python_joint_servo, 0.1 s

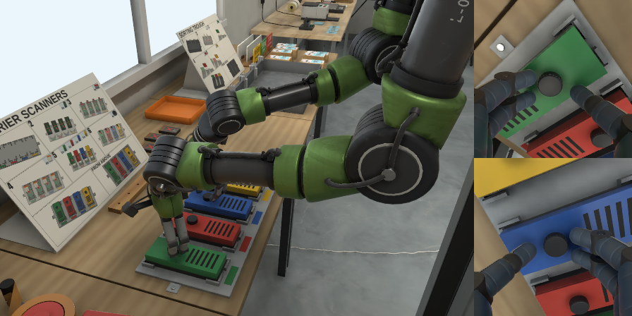R joints -28 6 72 -31 -54 -125, 497 -43 58, -5 0 -100, -97 24 5, 32, tips 0 -25 145, 12 24 146, -12 25 146. L joints -4 1 79 31 -54 126, 494 146 58, -4 2 -100, 70 -72 -4, 33, tips 0 26 145, 12 -24 146, -12 -24 146. Torso joints 816. Base. Camera 173 670 623, 28 -81 -52, -95 -32 0
right.servo_j([-0.497, 0.109, 1.263, -0.541, -0.936, -2.179])
right.gripper.move(0.032)
right.move_thumb(0.000, -0.025, 0.145)
right.move_index(0.012, 0.024, 0.146)
right.move_middle(-0.012, 0.025, 0.146)
left.servo_j([-0.077, 0.016, 1.372, 0.533, -0.943, 2.203])
left.gripper.move(0.033)
left.move_thumb(0.000, 0.026, 0.145)
left.move_index(0.012, -0.024, 0.146)
left.move_middle(-0.012, -0.024, 0.146)
torso.move(0.816)
base.move(0.000, 0.000, 0.000)

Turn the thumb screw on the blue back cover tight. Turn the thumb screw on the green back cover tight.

right.servo_j([-0.473, 0.080, 1.282, -0.415, -0.793, -2.458])
right.gripper.move(0.033)
left.servo_j([-0.105, -0.014, 1.387, 0.405, -0.795, 2.473])
left.move_index(0.012, -0.025, 0.146)
